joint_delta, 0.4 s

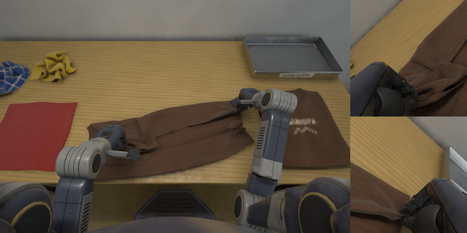R joints 9 9 6 104 8 -76 -14, 480 -268 850, 0 0 -100, 100 0 0, 0, tips 15 41 125, 22 52 126, 3 49 125, -13 47 122, -27 49 110. L joints -3 -30 -2 138 -3 -71 3, 307 184 879, 0 0 -100, -100 1 0, 0, tips 15 -45 124, 23 -55 127, 5 -40 122, -12 -47 121, -28 -49 110. Torso joints 604. Base. Head 0 60. Camera 98 0 1449, 50 0 -87, 0 -100 0

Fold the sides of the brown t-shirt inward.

R498536498491493475507500t506539478i497475488m502489494r500501500l500500500 L512679523507529314470500t506463477i496528487m500505496r500500500l500499500 B500500500 E500500
